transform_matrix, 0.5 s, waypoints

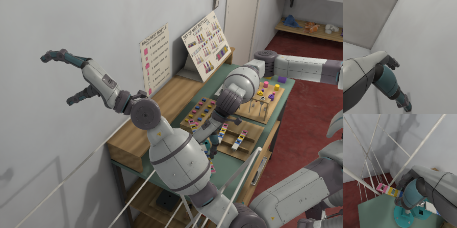R 575 319 203, -20 14 -97, 72 69 -5, 21, tips 21 36 154, 34 78 155, 9 78 155. L 866 667 702, 91 37 -18, -20 0 -98, 119, tips 21 14 152, 30 -130 154, 6 -130 154. Camera 232 1080 1158, 42 -63 -65, -85 -53 -4
right matrix: -0.663 0.722 -0.196 0.575 0.710 0.690 0.138 0.319 0.235 -0.048 -0.971 0.203; gripper: 0.021; thumb: 0.021 0.036 0.154; index: 0.034 0.078 0.155; middle: 0.009 0.078 0.155
left matrix: 0.366 -0.196 0.910 0.866 -0.928 -0.002 0.373 0.667 -0.072 -0.981 -0.183 0.702; gripper: 0.119; thumb: 0.021 0.014 0.152; index: 0.030 -0.130 0.154; middle: 0.006 -0.130 0.154

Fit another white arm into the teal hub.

right matrix: -0.674 0.713 -0.194 0.575 0.701 0.699 0.137 0.319 0.233 -0.043 -0.971 0.203; gripper: 0.027; thumb: 0.021 0.033 0.154; index: 0.034 0.081 0.155; middle: 0.009 0.081 0.155
